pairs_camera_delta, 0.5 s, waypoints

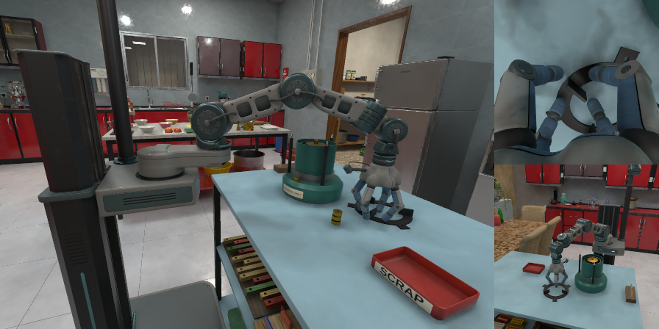R 403 149 745, -2 96 29, 82 -15 56, 58, tips 0 -39 157, 38 0 157, 0 38 157, -38 0 157. Base. Camera 374, 2 -96 -29

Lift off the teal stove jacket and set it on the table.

position x=+0 y=-24 z=-6 grip=-3 thumb thumb_x=+0 thumb_y=+2 thumb_z=-1 index index_x=+1 index_y=+0 index_z=+0 middle middle_x=+0 middle_y=-1 middle_z=+0 ring ring_x=-1 ring_y=+0 ring_z=+0 | base forward=+0 left=+0 turn_left=+0.0
